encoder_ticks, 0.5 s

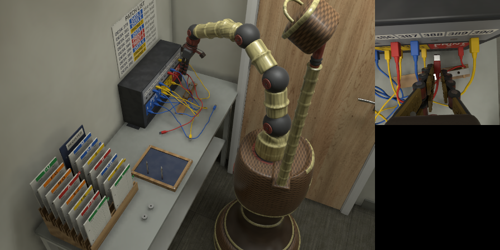R joints 42 15 35 69 9 49 -35, 576 -442 983, 24 -5 -97, -22 -97 0, 13. Torso joints 159. Camera 165 1292 2308, 16 -69 -71, -98 -22 0
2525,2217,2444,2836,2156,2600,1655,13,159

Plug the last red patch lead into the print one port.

2519,2268,2474,2827,2166,2526,1643,0,159
